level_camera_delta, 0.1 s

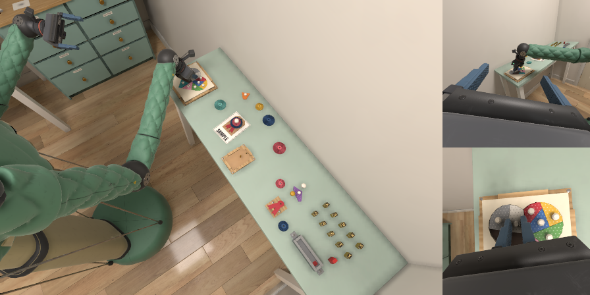R -148 906 772, 40 85 34, 66 -1 -75, 20. L -603 669 790, 99 7 -12, -14 37 -92, 110. Base. Camera 936, -1 92 38, 100 1 0

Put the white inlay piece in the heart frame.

R500490499500500500507 L500500500 B500500500
